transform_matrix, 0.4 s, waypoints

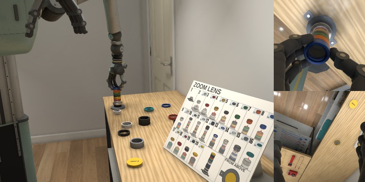R 515 43 1347, 0 0 -100, 0 100 0, 126, tips 0 -75 145, 23 74 147, 0 74 147, -23 74 147. L -83 652 979, -8 -2 -100, 97 24 -8, 37, tips 0 24 143, 23 -18 145, 0 -30 147, -23 -19 145. Base. Camera 1275 -298 1363, -75 61 -24, 64 77 -5
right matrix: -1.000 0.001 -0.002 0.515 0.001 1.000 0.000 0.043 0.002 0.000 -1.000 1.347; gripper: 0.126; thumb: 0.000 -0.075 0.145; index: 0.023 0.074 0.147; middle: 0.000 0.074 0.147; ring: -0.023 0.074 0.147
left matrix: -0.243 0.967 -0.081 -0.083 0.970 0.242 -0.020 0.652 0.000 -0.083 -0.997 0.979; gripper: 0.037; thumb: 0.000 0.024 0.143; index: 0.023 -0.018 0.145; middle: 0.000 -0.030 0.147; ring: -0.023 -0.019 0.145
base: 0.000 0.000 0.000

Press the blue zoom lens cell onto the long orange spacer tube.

right matrix: -1.000 0.001 -0.002 0.514 0.001 1.000 -0.001 0.045 0.002 -0.001 -1.000 1.348
left matrix: -0.241 0.968 -0.075 -0.084 0.971 0.240 -0.025 0.652 -0.007 -0.079 -0.997 0.979; gripper: 0.038; thumb: 0.000 0.025 0.143; index: 0.023 -0.019 0.145; middle: 0.000 -0.032 0.147; ring: -0.023 -0.020 0.145
